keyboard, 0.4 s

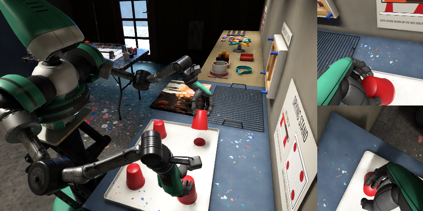R 67 514 414, 53 53 66, -13 82 -55, 29, tips 15 24 125, 21 68 126, 4 68 125, -12 69 122, -28 70 109. L 158 489 725, -14 88 -45, -94 -26 -23, 47, tips 15 -15 125, 21 -76 125, 4 -78 125, -12 -72 121, -28 -73 109. Base. Camera 1480, -3 52 85, 100 5 0

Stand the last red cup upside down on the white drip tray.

R> d2 f1 s4 e1 j2 x10 thumb 0 7 -2 index 0 -3 -1 middle 0 0 1 L> d1 f51 i16 l5 x15
